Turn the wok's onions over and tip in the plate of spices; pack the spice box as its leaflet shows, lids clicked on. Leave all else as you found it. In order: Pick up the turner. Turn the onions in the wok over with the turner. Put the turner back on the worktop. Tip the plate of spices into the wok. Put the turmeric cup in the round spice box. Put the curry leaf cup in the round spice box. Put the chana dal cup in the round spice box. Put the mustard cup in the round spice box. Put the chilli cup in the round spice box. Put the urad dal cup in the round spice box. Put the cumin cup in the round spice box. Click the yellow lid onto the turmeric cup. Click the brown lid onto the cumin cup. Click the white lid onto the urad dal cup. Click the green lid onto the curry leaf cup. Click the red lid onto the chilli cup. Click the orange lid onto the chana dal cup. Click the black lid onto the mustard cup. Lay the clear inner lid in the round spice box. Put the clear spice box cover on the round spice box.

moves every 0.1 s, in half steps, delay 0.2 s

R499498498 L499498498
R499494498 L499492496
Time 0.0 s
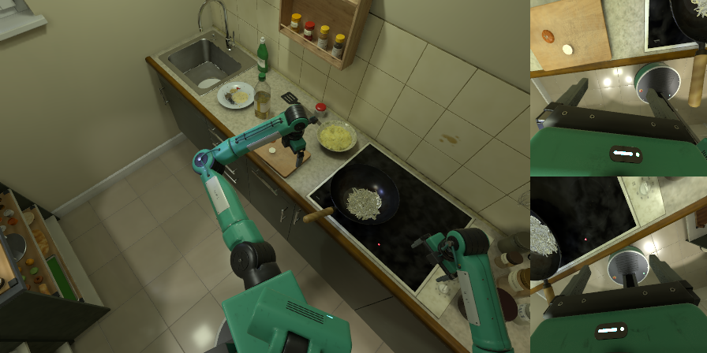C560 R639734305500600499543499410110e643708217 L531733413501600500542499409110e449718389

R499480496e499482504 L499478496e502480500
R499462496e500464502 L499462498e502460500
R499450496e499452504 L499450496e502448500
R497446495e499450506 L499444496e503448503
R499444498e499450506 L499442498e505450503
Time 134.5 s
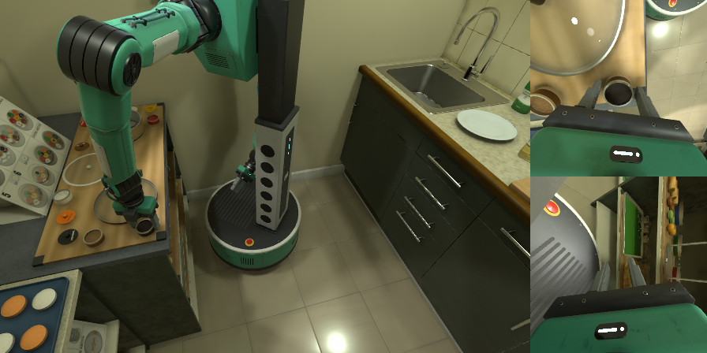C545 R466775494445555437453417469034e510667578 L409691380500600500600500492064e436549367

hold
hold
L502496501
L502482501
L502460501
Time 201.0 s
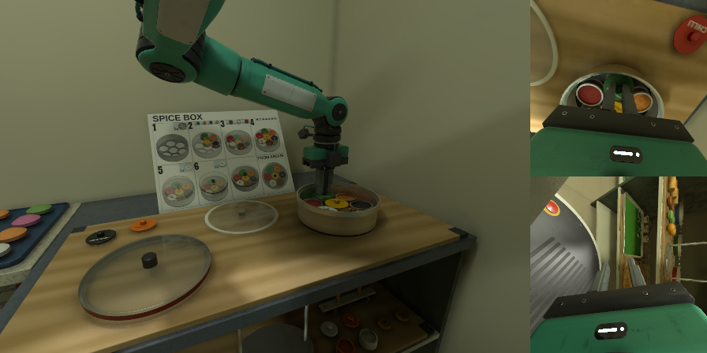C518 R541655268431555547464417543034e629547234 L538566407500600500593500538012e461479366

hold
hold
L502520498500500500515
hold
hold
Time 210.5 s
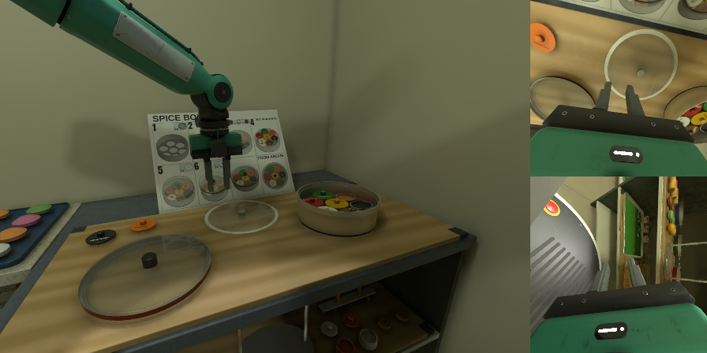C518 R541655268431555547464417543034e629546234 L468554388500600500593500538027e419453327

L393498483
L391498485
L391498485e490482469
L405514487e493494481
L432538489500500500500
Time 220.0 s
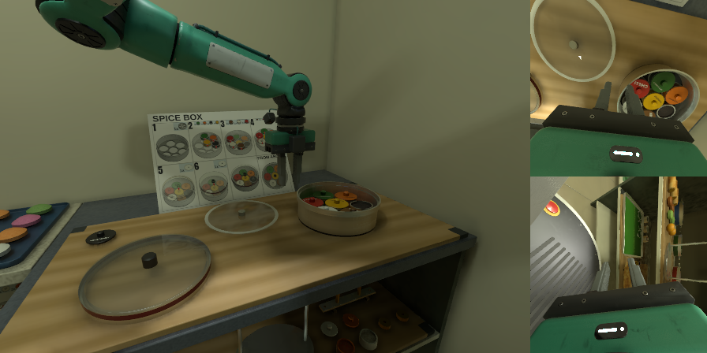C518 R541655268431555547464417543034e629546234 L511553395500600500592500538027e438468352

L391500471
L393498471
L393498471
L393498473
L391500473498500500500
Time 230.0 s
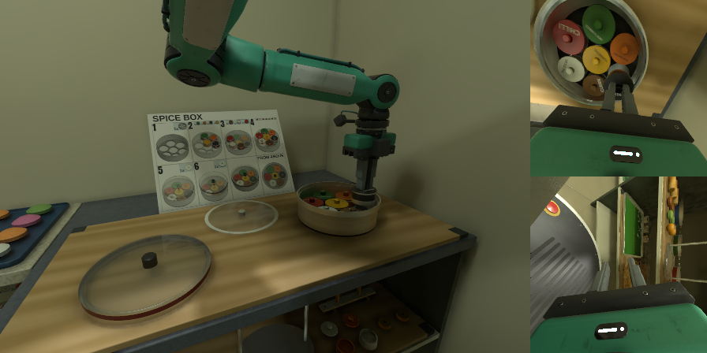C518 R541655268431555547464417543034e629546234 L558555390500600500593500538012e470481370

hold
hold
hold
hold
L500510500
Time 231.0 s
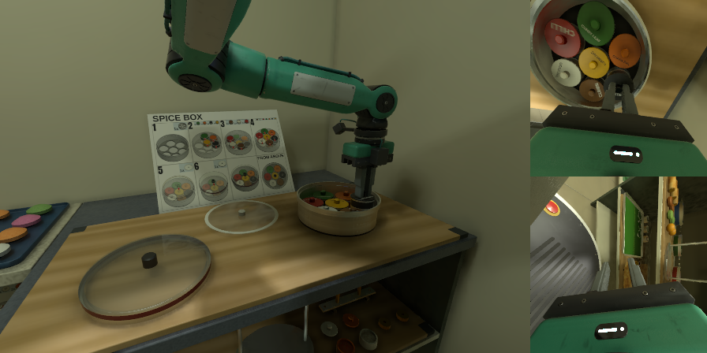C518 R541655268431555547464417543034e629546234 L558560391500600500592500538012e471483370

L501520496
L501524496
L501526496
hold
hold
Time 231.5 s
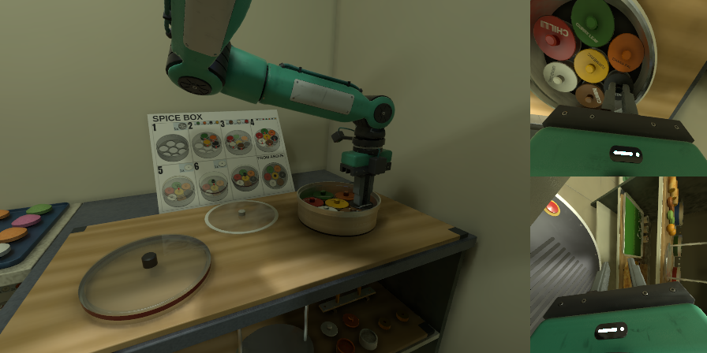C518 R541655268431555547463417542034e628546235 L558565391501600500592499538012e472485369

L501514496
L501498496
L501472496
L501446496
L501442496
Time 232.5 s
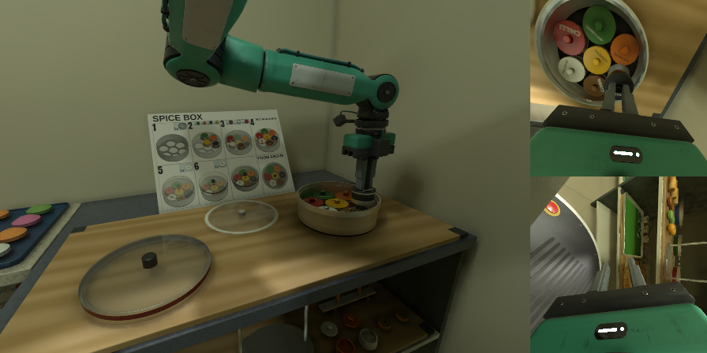C518 R541655268431555547464417543034e629546234 L558555390500600500593500538012e470481370

L502498498
hold
hold
hold
hold
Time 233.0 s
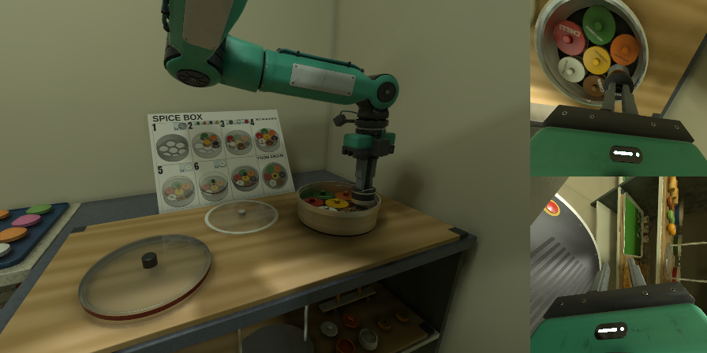C518 R541655268431555547464417543034e628546234 L558555390500600500593500538012e470481370

hold
L502510498
L502526498e508508501
L502538498e510512501
L502542498e510516499
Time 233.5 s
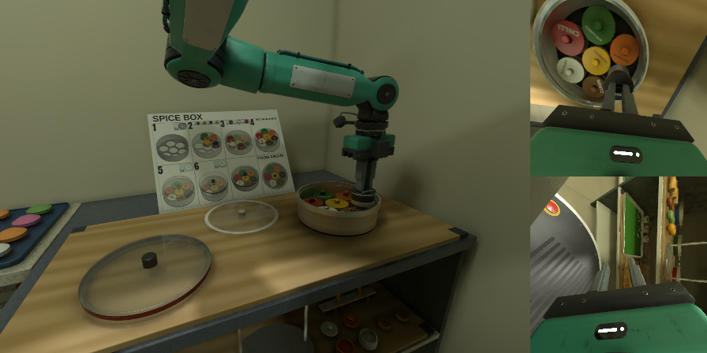C518 R541655268431555547464417543034e628546234 L558557390500600500592500538012e470482370

L502536498
L499528496
L501522496
L501524496
L501526496
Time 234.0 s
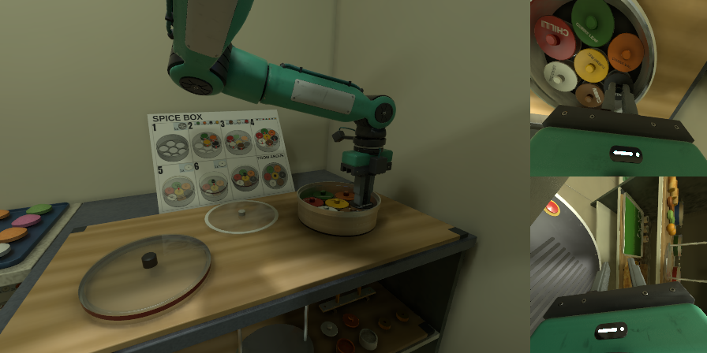C518 R541655268431555547464417543034e629547234 L558565391501600500592499538012e472485370

hold
hold
L501514496
L501498496
L501472496
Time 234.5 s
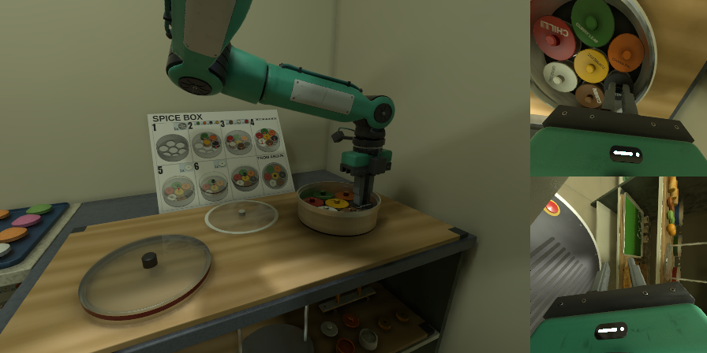C518 R541655268431555547464417542034e629547234 L558565391501600500592499538012e472485369

L501446496
L501442496
L499460496
L502480498
hold
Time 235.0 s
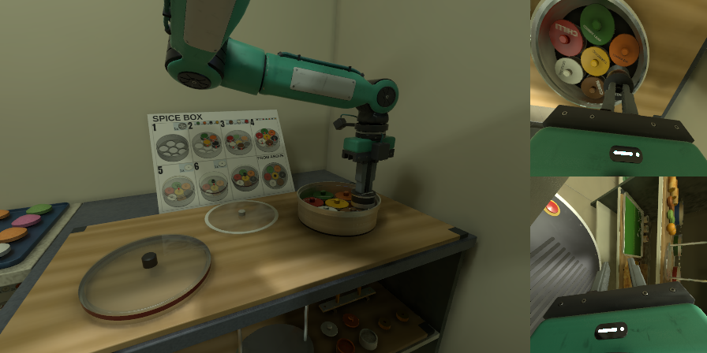C518 R541655268431555547464417543034e629547234 L558557390500600500593500538012e471482370

L502498498
hold
hold
hold
hold
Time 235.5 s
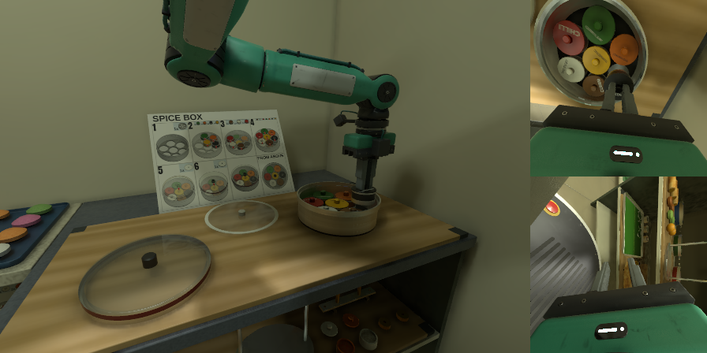C518 R541655268431555547464417543034e629547234 L558555390500600500593500538012e470481370

hold
L502508498502500502500
L501520496506500503500e510502503
L501532496506500503500
L502536498
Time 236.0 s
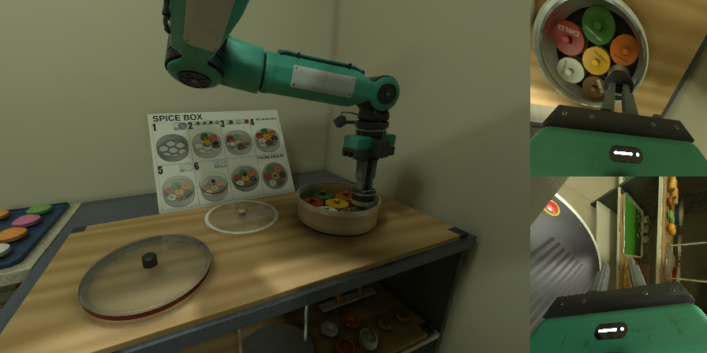C518 R541655268431555547464417543034e629547234 L558557390500600501592500538012e470482370

L500532498
L500522498
L502516498
L502514498
hold
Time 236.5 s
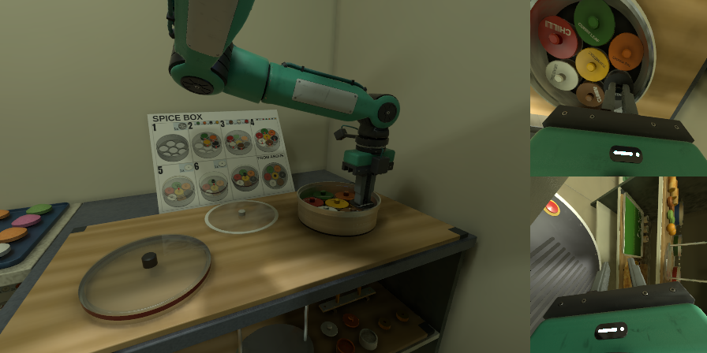C518 R541655268431555547464417543034e629546234 L558565390499600503592500538012e472485370

hold
hold
L500506498500500500516
hold
hold
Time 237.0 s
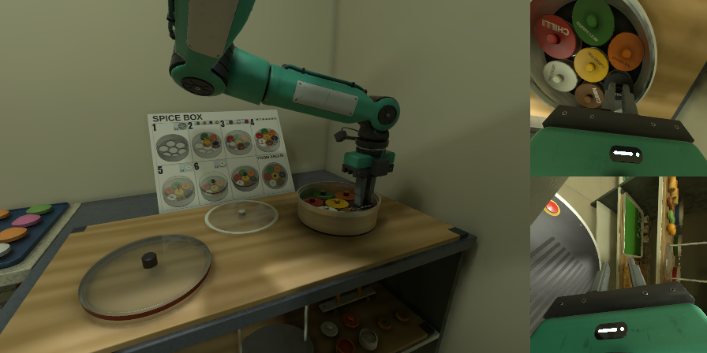C518 R541655268431555547464417543034e629546234 L558566390498600503592500538012e473485370

hold
L502504498
L502488498
L500470498
L488442500
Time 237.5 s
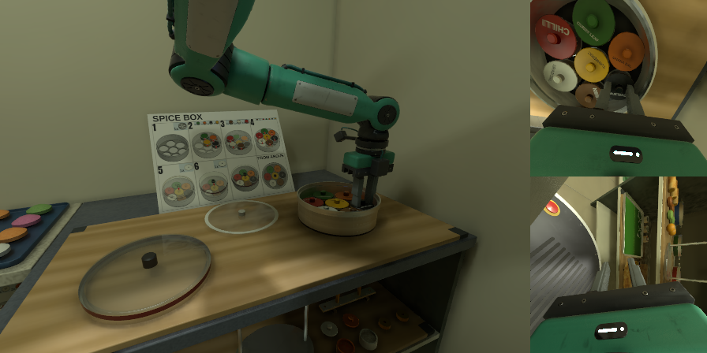C518 R541655268431555547464417543034e629546234 L558566390499600503592500538028e473485369

L468426500
L436444503e440458486
L408476505498500500500e423462472
L392494505
L390498507498500500500
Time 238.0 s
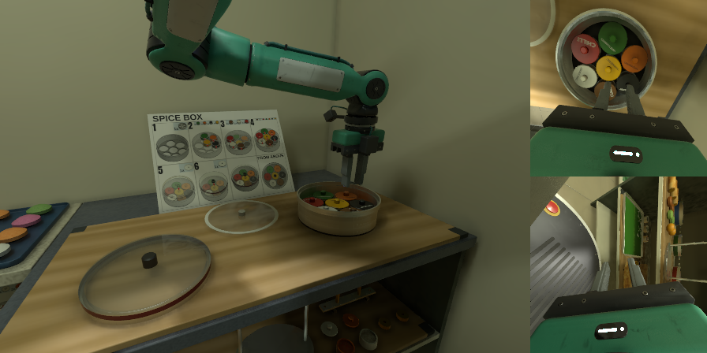C518 R541655268431555547464417543034e629546234 L548553391499600504593500538028e464478368

L390500507498500500500
L392500505498500498500
L392498505498500498500
L392500505498500500500
L394508507498500500500e451466452
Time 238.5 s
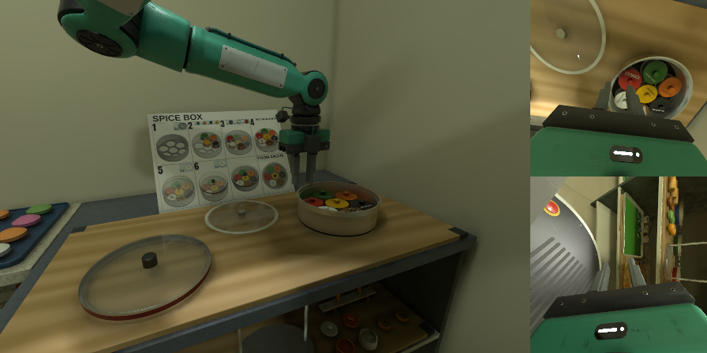C518 R541655268431555547464417543034e629547234 L518553393500600502593500538028e442470355

L398522506498500500500
L404538507498500500500
L416550504
L440542502
L462528501
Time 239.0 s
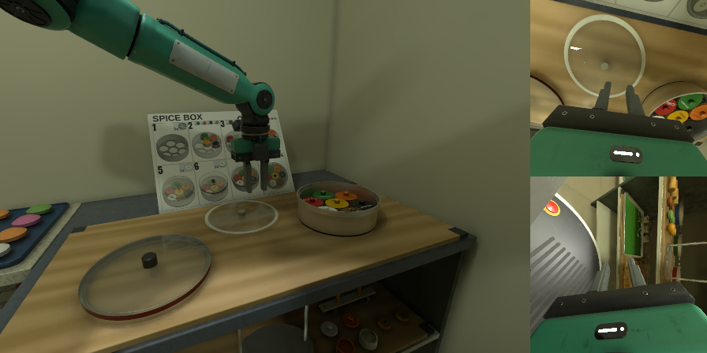C518 R541655268431555547464417543034e629546234 L491559396500600500593500538028e429463342

L484512500
L496502499
hold
hold
hold
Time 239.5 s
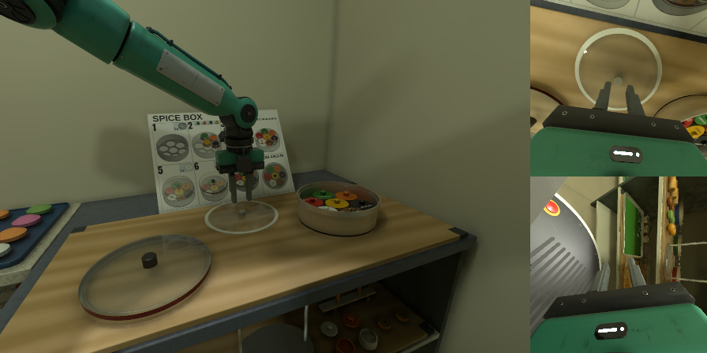C518 R541655268431555547464417543034e629546234 L483565396500600500593500538028e427463339

hold
hold
L502508498500500500503
L502518500
L500530500
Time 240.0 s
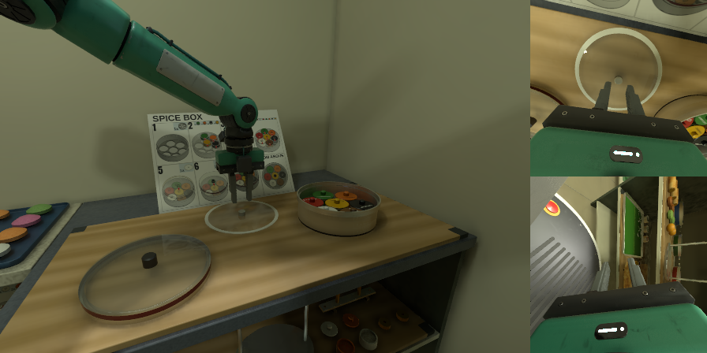C518 R541655268431555547464417543034e629546234 L483565396500600500593500538028e427463339

L500536498
L499532496
L502522498
L502512498
hold
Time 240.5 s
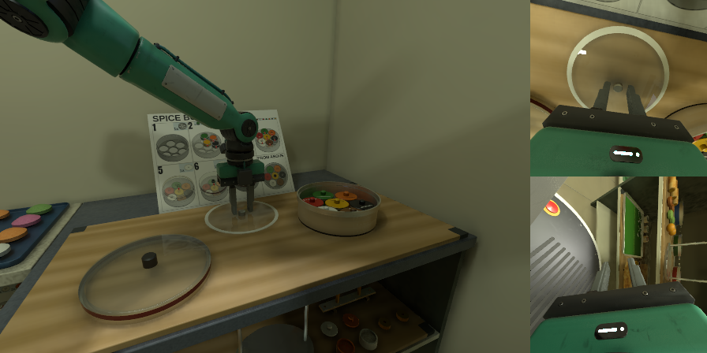C518 R541655268431555547464417543034e629546234 L483573396500600500593500538031e429467341

hold
L500496498500500500469
hold
hold
L502498498
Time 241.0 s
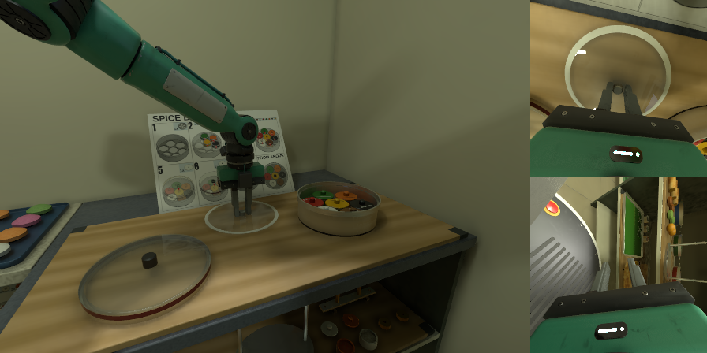C518 R541655268431555547464417543034e629546234 L483574396500600500593500538021e430467342

L502496498
L502484498
L502464498
L502436498
L508418497
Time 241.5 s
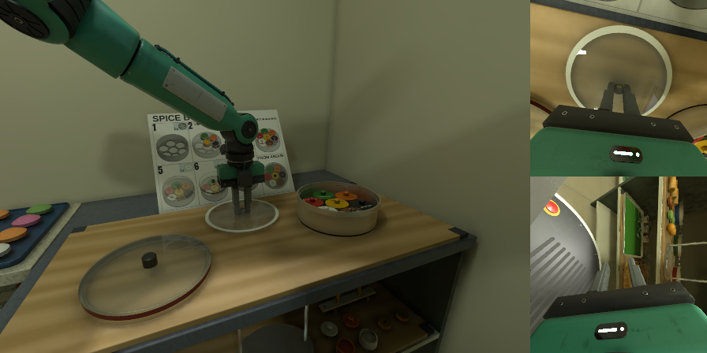C518 R541655268431555547464417543034e629546234 L483572397500600500593500538017e429467342

L534418497
L562434495e511490519
L584462496
L598484496
L604496494
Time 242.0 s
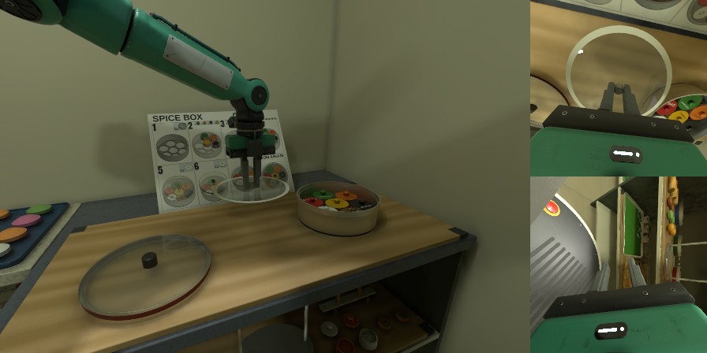C518 R541655268431555547464417543034e629546234 L490555396500600500593500538017e427462341

L604496494502500500500
L602496492
L602496494e562526552
L600498494e566524551
L592498495e563524544
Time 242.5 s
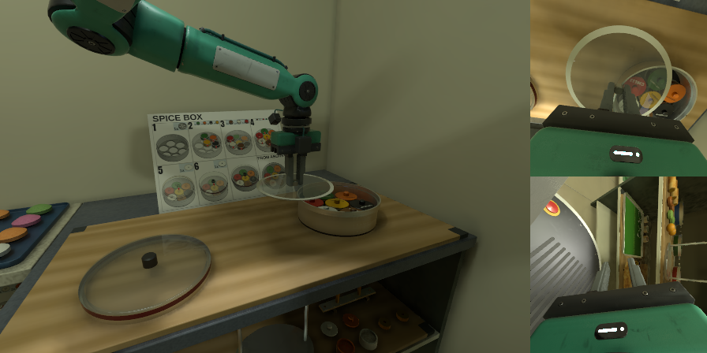C518 R541655268431555547464417543034e629546234 L517554395500600500593500538017e440470353

L560506496
L528512496
L505512495
hold
hold
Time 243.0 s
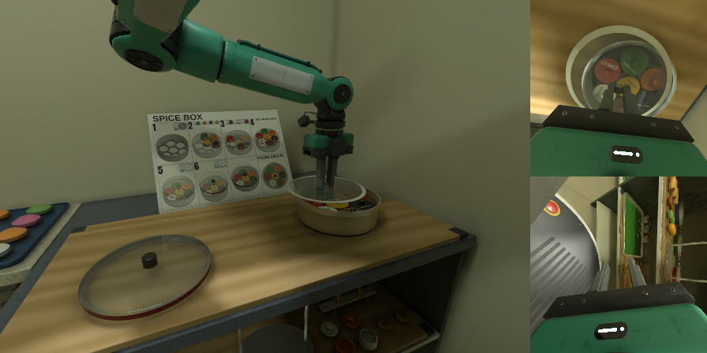C518 R541655268431555547464417543034e629546234 L536556394500600500593500538017e453475363

hold
hold
hold
hold
L511498494
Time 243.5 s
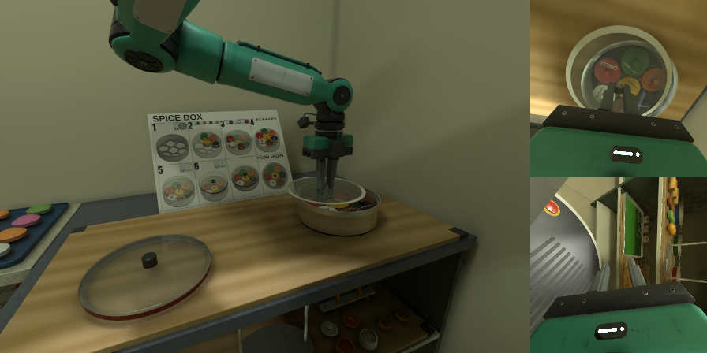C518 R541655268431555547464417543034e629546234 L536556395500600500593500538017e453475363

L525500492
L537504491
L539508489
L525512490
L509516495
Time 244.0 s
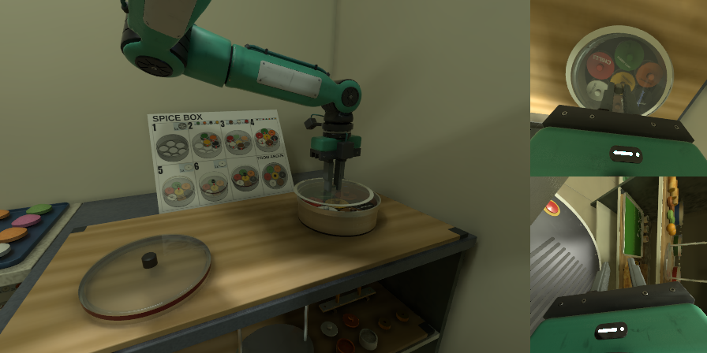C518 R541655268431555547464417543034e629546234 L541557393500600500593500538017e457477364

L502516498
L500514498
L502506498
L502502498
hold
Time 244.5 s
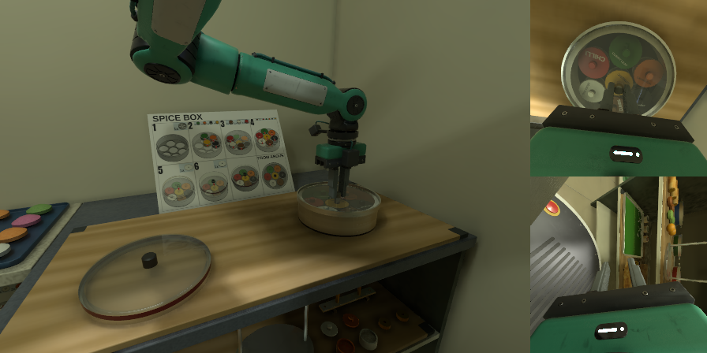C518 R541655268431555547464417543034e629546234 L543561393500600500593500538017e460480365

hold
L502504498500500500515
hold
hold
hold
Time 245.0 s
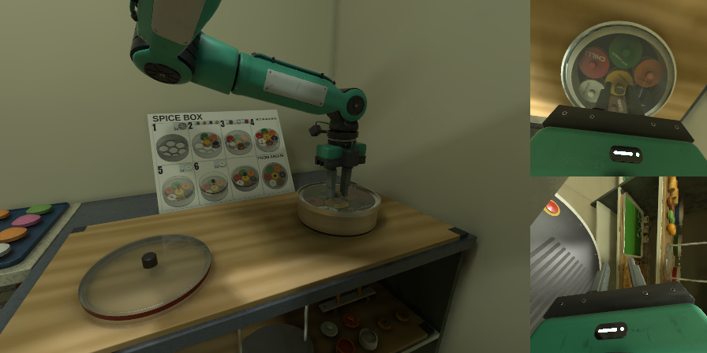C518 R541655268431555547464417543034e629546234 L543562393500600499593500538031e460480365

L502494500
L502478500
L499450496e488474504
L493420491e480460503
L471418480
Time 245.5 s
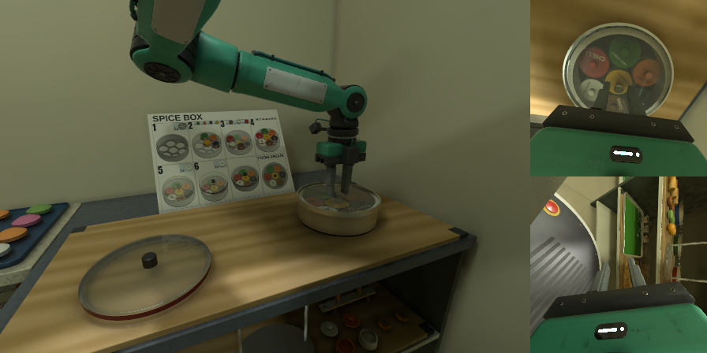C518 R541655268431555547464417543034e629546234 L543559393500600499593500538032e459479365

L441442466
L417472453
L406490447
L406496447
L405498445
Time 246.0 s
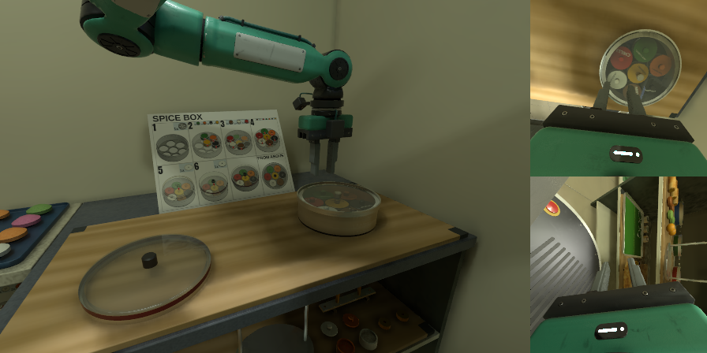C518 R541655268431555547464417543034e629546234 L532544387500600500593500538032e446470359

L408498446
L405500445
L405500445
L405500445
L406498447
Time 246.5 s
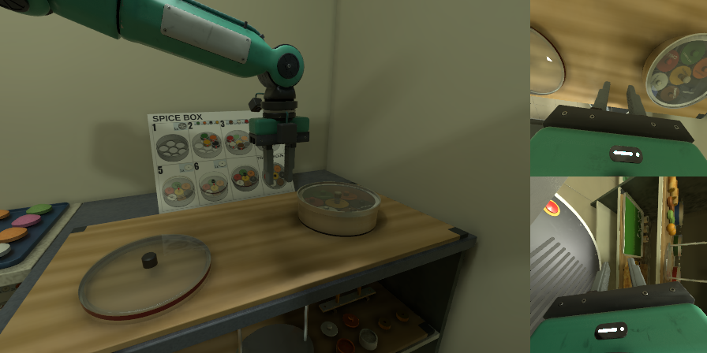C518 R541655268431555547464417543034e629546234 L503544371500600500593500538032e425460338

L406498447
L406498447
L405498445e475436407
L405498445e483442407
L408500446
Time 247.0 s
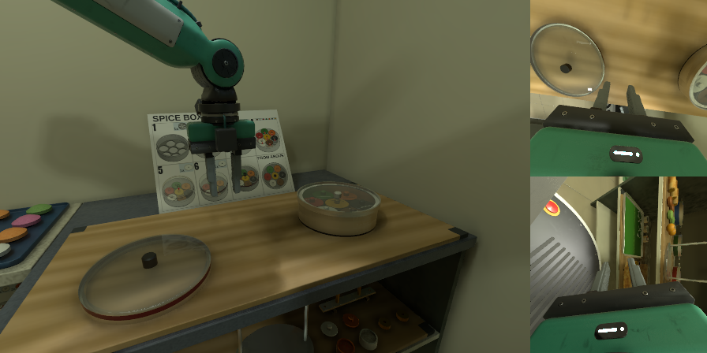C518 R541655268431555547464417543034e629546234 L480544358500600500593500538032e413443314

L408506446498500500500
L410514448
L430536459
L460568475
L484576490500500500500
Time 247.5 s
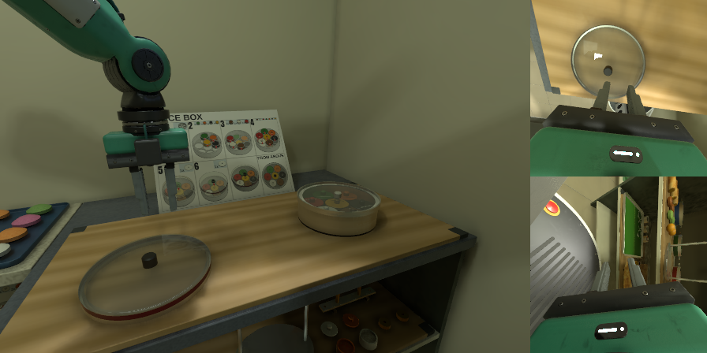C518 R541655268431555547464417543034e629546234 L452547343500600500593500538032e411428293

L496558499
L500532500
L502512498
hold
hold
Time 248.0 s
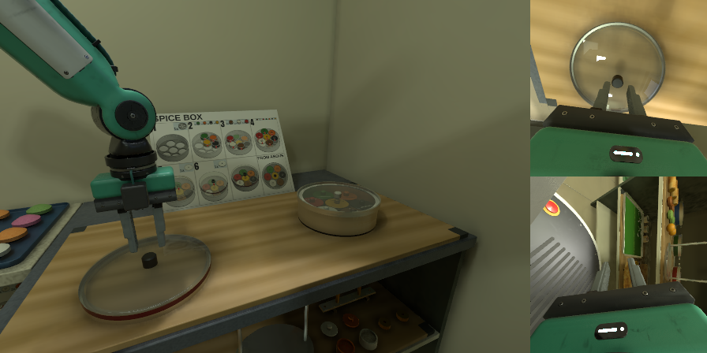C518 R541655268431555547464417543034e629546234 L448561341500600500593500538032e411432300

hold
hold
hold
hold
L500506498500500500506
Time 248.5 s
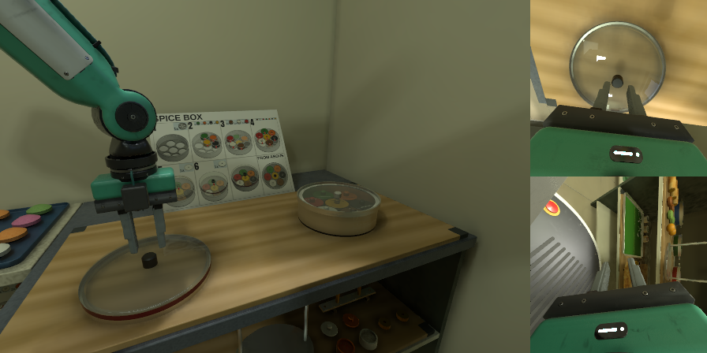C518 R541655268431555547464417543034e629546234 L448562341500600500593500538032e411433300

L498516500
L498526500
L498532500
L502530498
L502520498
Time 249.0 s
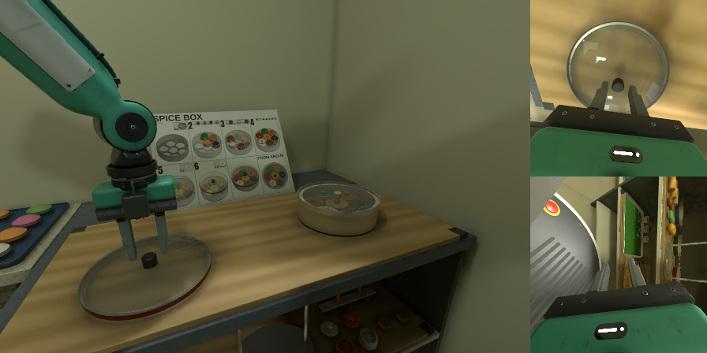C518 R541655268431555547464417543034e629546234 L448566341500600500593500538038e411434303

L502510498
hold
hold
hold
L500500498500500500462
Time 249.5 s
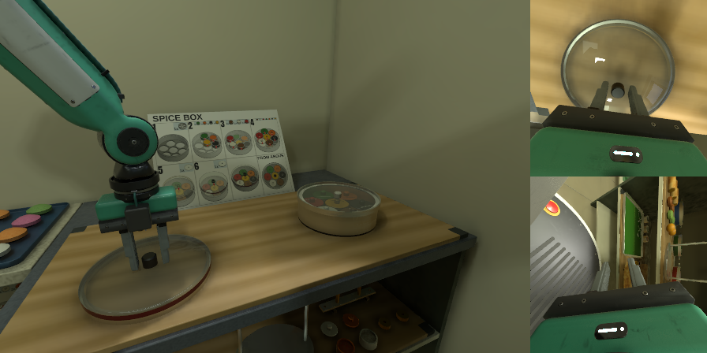C518 R541655268431555547464417543034e629546234 L448570341500600500593500538038e412437306

hold
hold
hold
L502492500
L502476500e497490480
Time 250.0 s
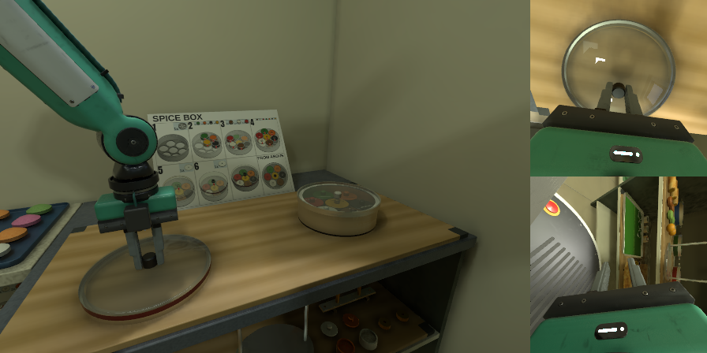C518 R541655268431555547464417543034e629546234 L448570341500600500593500538023e412437306

L502448498e494472456
L504418497
L519408507
L543418522
L566444539
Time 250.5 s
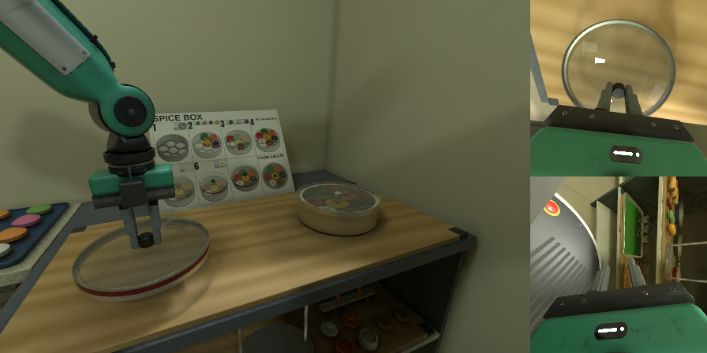C518 R541655268431555547464417543034e629546234 L448557342500600500593500538023e411432298

L584472551
L593492556
L593498556
L594498553
L594496553502500500500
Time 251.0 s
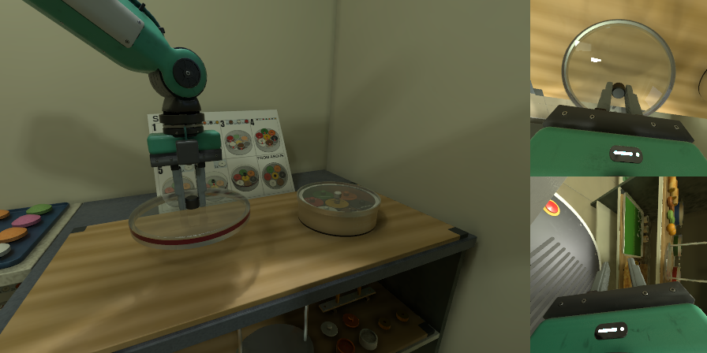C518 R541655268431555547464417543034e629546234 L468548354500600499593500538023e412436304

L594496553
L594496553
L592496554
L592496554502500500500e552548586
L592496554
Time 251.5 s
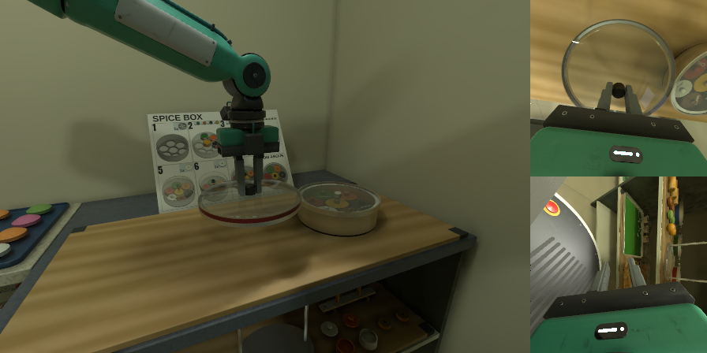C518 R541655268431555547464417543034e629546234 L493548369500600499593500538023e419453327

L594494553
L594496551
L594496551
L592496552
L590496552
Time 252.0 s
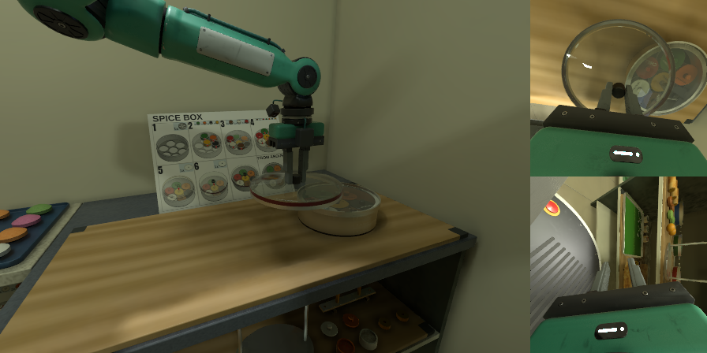C518 R541655268431555547464417543034e629546234 L518548384501600499592500538023e435465349

L570502539e565516549
L541510520e540508529
L515512506502500500500e520508511
hold
hold
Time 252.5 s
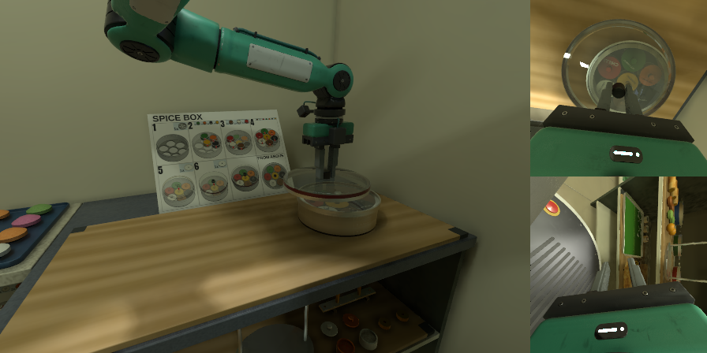C518 R541655268431555547464417543034e629546234 L536549394500600500593500538023e452471363

L502496498
hold
hold
hold
hold
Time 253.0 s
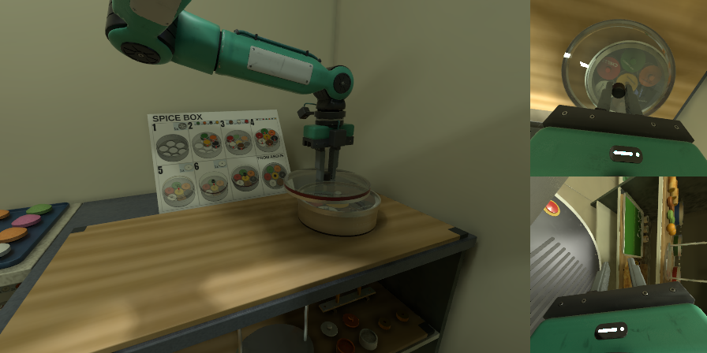C518 R541655268431555547464417543034e629546234 L536550395501600500593499538023e452472363

hold
hold
L514498496
L527502492
L535508491500500502500
